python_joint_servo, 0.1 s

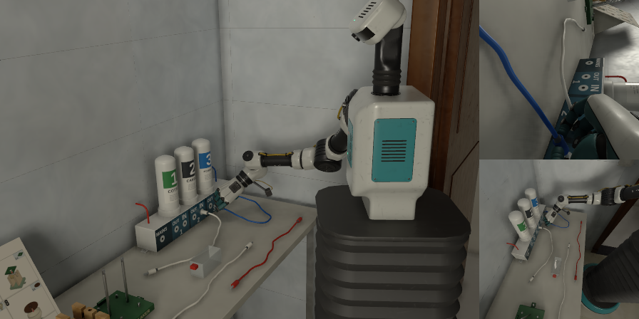R joints 12 46 64 91 -49 -118, 497 -531 852, 61 -27 -75, 42 91 0, 3, tips 18 34 106, 19 59 108, 6 45 63, -10 43 56, -22 42 51. Torso joints 435. Base. Camera 225 1166 1646, 10 -94 -33, -99 -9 -4
arm.servo_j([0.207, 0.805, 1.122, 1.589, -0.852, -2.066])
arm.gripper.move(0.003)
arm.move_thumb(0.018, 0.034, 0.106)
arm.move_index(0.019, 0.059, 0.108)
arm.move_middle(0.006, 0.045, 0.063)
arm.move_ring(-0.010, 0.043, 0.056)
arm.move_little(-0.022, 0.042, 0.051)
torso.move(0.435)
base.move(0.000, 0.000, 0.000)

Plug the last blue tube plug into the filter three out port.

arm.servo_j([0.233, 0.792, 1.096, 1.567, -0.870, -2.068])
arm.gripper.move(0.000)
arm.move_thumb(0.019, 0.039, 0.104)
arm.move_index(0.020, 0.052, 0.104)
arm.move_middle(0.007, 0.045, 0.063)
arm.move_little(-0.021, 0.042, 0.051)
